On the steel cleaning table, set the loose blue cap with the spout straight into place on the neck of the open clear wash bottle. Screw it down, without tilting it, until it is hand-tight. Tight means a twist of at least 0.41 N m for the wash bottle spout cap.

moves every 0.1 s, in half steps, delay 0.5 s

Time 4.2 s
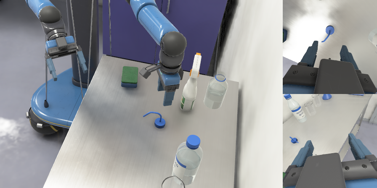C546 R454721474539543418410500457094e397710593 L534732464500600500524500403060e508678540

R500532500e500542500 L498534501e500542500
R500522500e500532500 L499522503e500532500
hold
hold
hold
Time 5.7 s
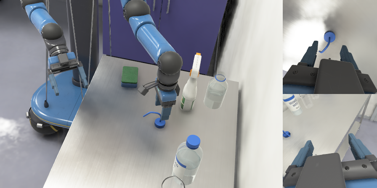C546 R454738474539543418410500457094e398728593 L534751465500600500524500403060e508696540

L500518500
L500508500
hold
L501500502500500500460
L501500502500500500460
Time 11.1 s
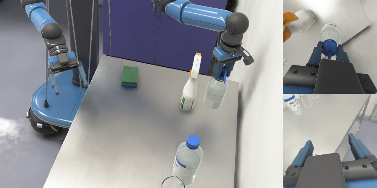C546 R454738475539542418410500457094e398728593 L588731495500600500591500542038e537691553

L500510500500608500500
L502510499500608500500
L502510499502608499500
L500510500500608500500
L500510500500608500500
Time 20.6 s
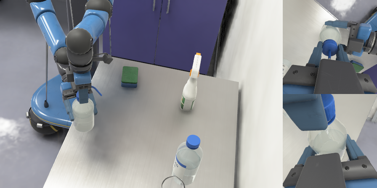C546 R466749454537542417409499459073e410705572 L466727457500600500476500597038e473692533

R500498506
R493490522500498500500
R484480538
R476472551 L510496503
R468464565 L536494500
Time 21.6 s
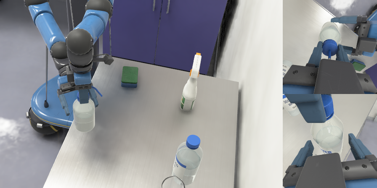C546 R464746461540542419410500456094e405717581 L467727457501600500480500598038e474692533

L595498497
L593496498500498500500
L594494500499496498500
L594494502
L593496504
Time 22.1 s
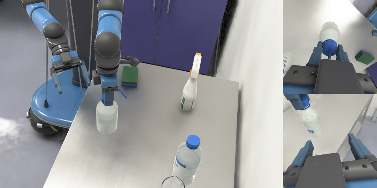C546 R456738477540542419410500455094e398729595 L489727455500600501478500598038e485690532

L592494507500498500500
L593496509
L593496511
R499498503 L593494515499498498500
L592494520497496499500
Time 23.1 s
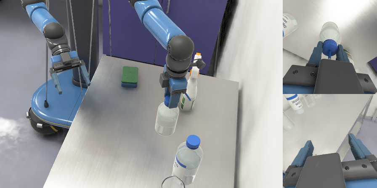C546 R456738477540542419410500456094e398729595 L541727457500600500475500597038e513673532

L577496553500498500500
L566496565506498504500
L553494575510498505500
L540494575506498504500
L530498572503498501500
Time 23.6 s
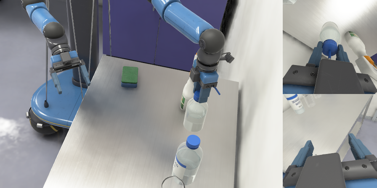C546 R456738477540542419410500456094e398729595 L567727465503600495473505596038e525671537

L523504568
L516512562
L509518542
L502518516
L499512503
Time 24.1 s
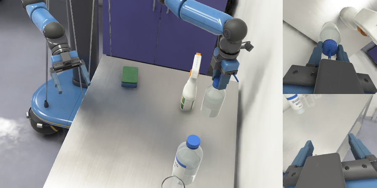C546 R456738477540542419410500456094e398729595 L584726482500600500471500596038e535677545

hold
hold
hold
hold
hold
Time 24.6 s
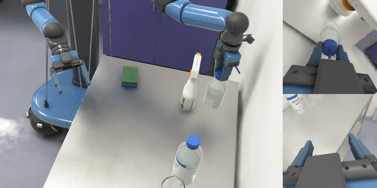C546 R456738477540542419410500456094e398729595 L588731495500600500470500596038e536691553

hold
R502500499
hold
R500498500
hold
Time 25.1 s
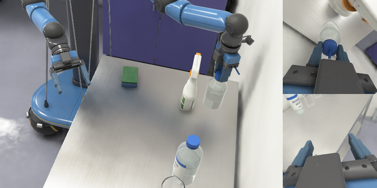C546 R456738477540542419410500456094e398729595 L588731495501600501470500596038e536691553

hold
L500500500498500501526
hold
hold
hold
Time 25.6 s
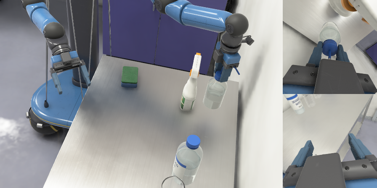C546 R456738477540542419410500456094e398729595 L588731495500600501470500595038e536691553

hold
hold
L501490502
L499468503
L499444498496500495500
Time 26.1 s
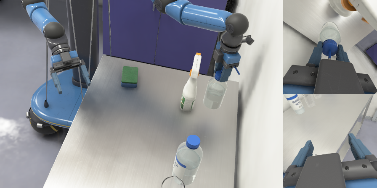C546 R456738477540542419410500456094e398729595 L588731495500600500470500595041e536691553

L504424494483500483500
L506416494471500474500
L505422496472500476500
L503438497481500482500
L501466497490500491500
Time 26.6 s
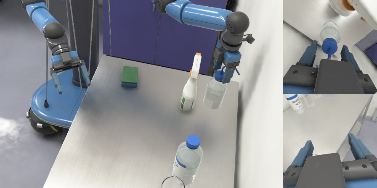C546 R456738477540542419410500456094e398729595 L588728495500600500470500595064e537690553

hold
L502500499
hold
hold
hold
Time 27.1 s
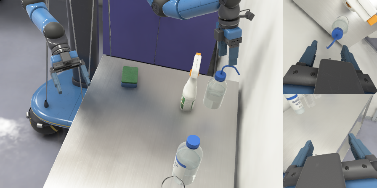C546 R456738477540542419410500456094e398729595 L589707494520596479473526593064e534696555

hold
hold
hold
hold
hold
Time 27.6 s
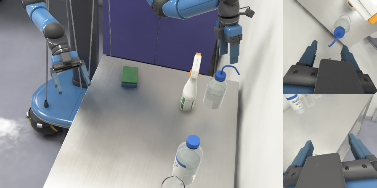C546 R456738477540542419410500456094e398729595 L590707493520596479473526593064e534696555

hold
hold
hold
hold
hold
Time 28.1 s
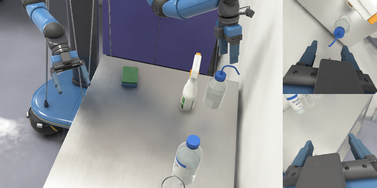C546 R456738477540542419410500456094e398729595 L590707493520596479473526593064e534696555

hold
hold
hold
hold
hold
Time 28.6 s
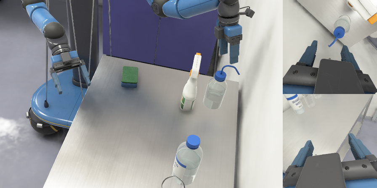C546 R456738477540542419410500456094e398729595 L590707493520596479473526593064e534696555

done
